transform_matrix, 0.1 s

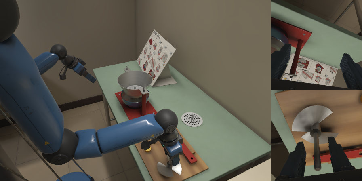R 464 -344 88, 20 -5 -98, 22 98 0, 44. L 396 270 186, 56 4 -83, -6 100 0, 94. Base. Camera 108 -618 721, 46 67 -58, 82 -58 -2
right matrix: -0.954 0.220 0.205 0.464 0.216 0.975 -0.046 -0.344 -0.210 0.000 -0.978 0.088; gripper: 0.044
left matrix: -0.825 -0.063 0.562 0.396 -0.050 0.998 0.038 0.270 -0.563 0.003 -0.827 0.186; gripper: 0.094
base: 0.000 0.000 0.000

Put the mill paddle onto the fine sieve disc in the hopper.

right matrix: -0.954 0.220 0.203 0.464 0.214 0.975 -0.052 -0.344 -0.210 -0.006 -0.978 0.080; gripper: 0.004
left matrix: -0.825 -0.063 0.562 0.396 -0.050 0.998 0.038 0.270 -0.563 0.003 -0.826 0.186
